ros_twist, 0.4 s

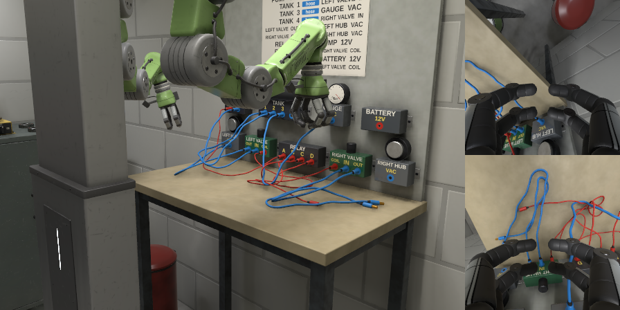R 500 -160 204, 6 0 -100, 16 99 1, 14, tips 18 -15 131, 18 15 130, -18 15 131, -18 -15 131. L 489 468 134, 22 -19 -96, 65 76 0, 14, tips 19 15 130, 18 -15 130, -18 -15 130, -18 15 130. Base. Camera -514 -889 395, 68 70 -21, 72 -69 0

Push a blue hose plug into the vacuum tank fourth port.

right_twist: {linear: {x: 0.014, y: -0.238, z: -0.111}, angular: {x: 0.01, y: 0.07, z: -0.17}}
right_gripper: {position: 0.014}
right_thumb: {thumb_x: 0.000, thumb_y: 0.000, thumb_z: 0.000}
right_index: {index_x: 0.000, index_y: 0.000, index_z: 0.000}
right_middle: {middle_x: 0.000, middle_y: 0.000, middle_z: 0.000}
right_ring: {ring_x: 0.000, ring_y: 0.000, ring_z: 0.000}
left_twist: {linear: {x: 0.000, y: 0.000, z: 0.000}, angular: {x: 0.00, y: 0.00, z: 0.00}}
left_gripper: {position: 0.014}
left_thumb: {thumb_x: 0.000, thumb_y: 0.000, thumb_z: 0.000}
left_index: {index_x: 0.000, index_y: 0.000, index_z: 0.000}
left_middle: {middle_x: 0.000, middle_y: 0.000, middle_z: 0.000}
left_ring: {ring_x: 0.000, ring_y: 0.000, ring_z: 0.000}
cmd_vel: {linear: {x: 0.000, y: 0.000}, angular: {z: 0.000}}
